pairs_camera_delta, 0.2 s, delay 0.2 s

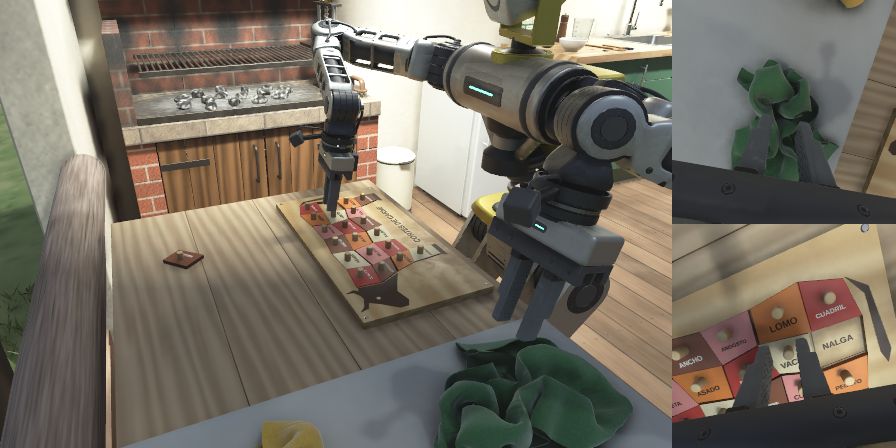R -13 -47 1042, -12 89 44, -24 -46 86, 25. L 189 99 505, -22 91 35, -44 -42 80, 25. Base. Camera 498, 0 -88 -47

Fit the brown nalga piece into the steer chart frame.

R: position x=-74 y=+4 z=-47 rotation rx=-0.8 ry=-0.7 rz=+4.4 | L: position x=+0 y=+0 z=+0 | base forward=+0 left=+0 turn_left=+0.0
